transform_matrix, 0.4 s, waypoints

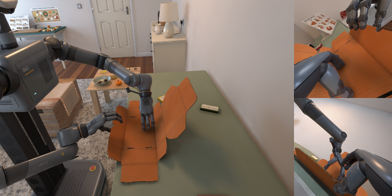R 453 -61 852, 71 38 -59, 52 27 81, 53, tips 18 9 124, 26 78 124, 6 79 125, -15 79 121. L 591 4 800, 2 -1 -100, -16 99 -1, 72, tips 17 -2 123, 27 -90 125, 6 -91 125, -17 -91 121. Base. Camera 674 -714 1406, -8 84 -53, 100 5 -6
right matrix: -0.470 0.522 0.712 0.453 0.883 0.271 0.384 -0.061 0.008 0.809 -0.588 0.852; gripper: 0.053; thumb: 0.018 0.009 0.124; index: 0.026 0.078 0.124; middle: 0.006 0.079 0.125; ring: -0.015 0.079 0.121
left matrix: -0.987 -0.158 0.016 0.591 -0.158 0.987 -0.006 0.004 -0.014 -0.009 -1.000 0.800; gripper: 0.072; thumb: 0.017 -0.002 0.123; index: 0.027 -0.090 0.125; middle: 0.006 -0.091 0.125; ring: -0.017 -0.091 0.121
base: 0.000 0.000 0.000

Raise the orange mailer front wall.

right matrix: -0.307 0.597 0.741 0.525 0.952 0.190 0.241 -0.060 0.003 0.779 -0.626 0.868; gripper: 0.042; thumb: 0.016 0.020 0.123; index: 0.027 0.078 0.124; middle: 0.006 0.078 0.125; ring: -0.016 0.079 0.121
left matrix: -0.988 -0.157 0.006 0.590 -0.157 0.987 0.014 0.005 -0.008 0.013 -1.000 0.787; gripper: 0.075; index: 0.027 -0.093 0.124; middle: 0.006 -0.093 0.125; ring: -0.017 -0.092 0.121
base: 0.000 0.000 -0.001
